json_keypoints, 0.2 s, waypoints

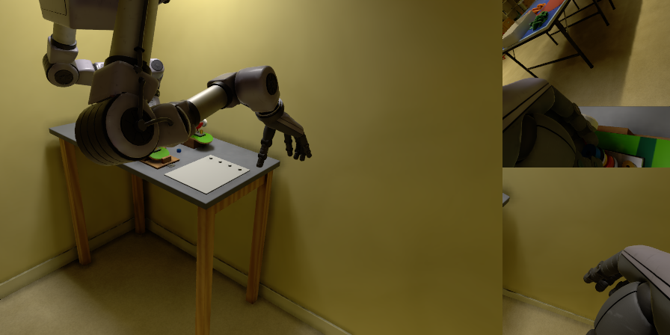R 307 -330 1006, 0 0 -100, 100 0 0, 96, tips 15 -12 123, 26 105 124, 5 106 125, -16 106 122, -40 102 103. L 243 308 878, 0 0 -100, 55 83 0, 10, tips 15 -34 125, 22 -60 125, 5 -59 125, -12 -42 56, -28 -39 51. Base. Camera -280 -875 1348, 61 67 -43, 76 -64 8
{"right": {"points": [306.5, -329.5, 1126.1, 248.5, -329.5, 1006.1, 364.5, -329.5, 1006.1], "thumb": [15.0, -12.1, 123.1], "index": [25.9, 105.4, 124.4], "middle": [5.0, 106.3, 125.3], "ring": [-16.1, 106.2, 121.7], "little": [-39.7, 102.0, 103.2]}, "left": {"points": [242.3, 308.6, 997.6, 251.2, 320.6, 877.6, 234.6, 295.8, 877.6], "thumb": [15.0, -34.4, 124.7], "index": [21.6, -60.0, 125.1], "middle": [5.0, -58.5, 125.5], "ring": [-11.7, -42.3, 55.7], "little": [-27.6, -39.4, 51.3]}, "base": [0.0, 0.0, 0.000]}

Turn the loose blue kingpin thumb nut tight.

{"right": {"points": [306.4, -329.3, 1125.9, 248.4, -329.3, 1005.9, 364.4, -329.3, 1005.9], "thumb": [15.0, -12.0, 123.1]}, "left": {"points": [242.4, 308.8, 997.8, 248.2, 316.9, 877.8, 237.2, 300.3, 877.8], "thumb": [15.0, -44.4, 121.7], "index": [21.6, -54.0, 123.1], "middle": [5.0, -53.5, 123.5], "ring": [-11.7, -43.2, 55.7], "little": [-27.6, -40.4, 51.3]}}
